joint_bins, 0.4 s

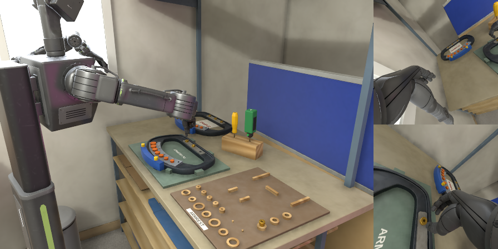R joints 70 27 -91 76 68 -38 9, 608 -48 82, 3 0 -100, 71 70 3, 25, tips 13 20 105, 20 58 105, 5 58 105, -8 34 55, -18 33 50. L joints -67 78 94 128 86 -80 27, 383 401 367, 0 0 -100, -100 0 0, 81, tips 13 10 103, 18 -89 104, 3 -90 105, -11 -90 102, -24 -88 86. Torso joints 772. Base. Camera -292 -1077 609, 62 71 -33, 75 -66 -2

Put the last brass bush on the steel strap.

129 148 131 130 148 130 107 97 128 126 128 128 130 129 128 131 128 128 128 128 128 128 128 128 128 128 128 128 128 128 255 128 128 128 128 128 128 128 128 128 128 128 128 128 128 128 128 128 128 128
